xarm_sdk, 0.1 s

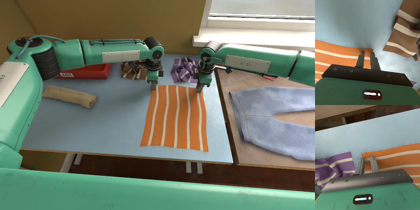R 645 -162 14, 1 1 -100, -100 0 -1, 18. L 648 60 14, 0 0 -100, 100 0 0, 18. Base. Head 4 54. Camera 128 5 576, 58 4 -81, 7 -100 0
right.set_servo_cartesian([645.2, -161.8, 13.7, -179.6, 0.3, -90.0])
right.set_gripper_position(142)
left.set_servo_cartesian([648.3, 60.1, 13.6, 180.0, 0.0, 89.8])
left.set_gripper_position(139)
base.move(0.0, 0.0, 0.0)
head.move(4.1, 54.0)

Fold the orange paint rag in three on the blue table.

right.set_servo_cartesian([643.1, -162.3, 11.6, -179.7, 0.4, -90.1])
right.set_gripper_position(95)
left.set_servo_cartesian([645.2, 60.5, 11.6, 180.0, -0.1, 89.8])
left.set_gripper_position(101)
